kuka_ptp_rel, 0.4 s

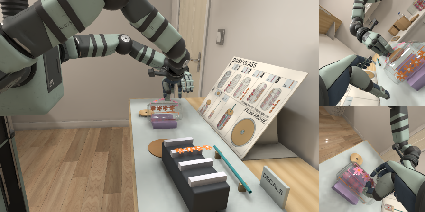R joints 129 -5 24 83 -26 -32 -53, 497 79 114, -3 4 -100, 4 100 4, 9, tips 14 24 90, 15 54 92, 5 38 54, -8 36 48. L joints 99 30 38 52 -55 -64 -57, 575 125 125, -4 -51 -86, 3 86 -51, 81, tips 13 10 103, 18 -90 104, 4 -89 105, -10 -90 102. Torso joints 699. Base. Camera 342 -687 356, 16 93 -32, 99 -16 3

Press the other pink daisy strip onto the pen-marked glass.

R: PTP_REL {A1 -1.63, A2 -1.59, A3 0.40, A4 -1.00, A5 0.51, A6 1.52, A7 0.18}
R: GRIP(0.0)
L: PTP_REL {A1 0.06, A2 0.07, A3 -0.07, A4 0.09, A5 -0.06, A6 0.02, A7 -0.01}
